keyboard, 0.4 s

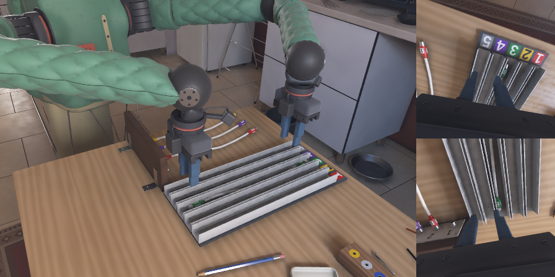R -31 487 586, 0 100 0, 51 0 -86, 32. L 225 490 750, 0 100 0, 57 0 -82, 32. Camera 565, 1 55 83, 100 -2 0

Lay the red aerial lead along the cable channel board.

R> a36 r5 w59 L> a43 f4 w72 q5
